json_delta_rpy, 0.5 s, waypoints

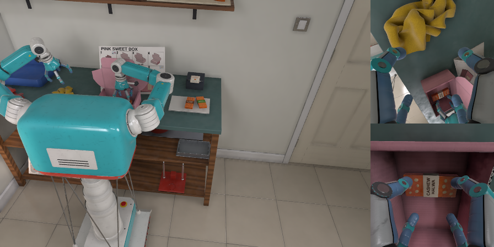R 481 -55 70, 2 -1 -100, -68 73 -2, 77, tips 0 -48 123, 45 0 123, 0 43 123, -41 0 123. L 452 279 214, 31 -16 -94, 85 48 21, 104, tips 0 58 123, 59 0 123, 0 -59 123, -59 0 123. Base. Camera -837 -475 983, 77 3 -63, 6 -100 3

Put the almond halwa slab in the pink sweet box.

{"right": {"position": {"x": -22.6, "y": -59.9, "z": 69.2}, "rotation": {"roll": 0.8, "pitch": -11.2, "yaw": -0.1}, "grip": 0.62, "thumb": {"thumb_x": 0.0, "thumb_y": 1.9, "thumb_z": 0.0}, "middle": {"middle_x": 0.0, "middle_y": 1.8, "middle_z": 0.0}, "ring": {"ring_x": -2.7, "ring_y": 0.0, "ring_z": 0.0}}, "left": {"position": {"x": 0.8, "y": -0.6, "z": 0.7}, "rotation": {"roll": 0.4, "pitch": -0.3, "yaw": 0.0}, "thumb": {"thumb_x": 0.0, "thumb_y": 0.2, "thumb_z": 0.0}, "index": {"index_x": -0.4, "index_y": 0.0, "index_z": 0.5}, "middle": {"middle_x": 0.0, "middle_y": 0.3, "middle_z": 0.4}, "ring": {"ring_x": 0.4, "ring_y": 0.0, "ring_z": 0.5}}}
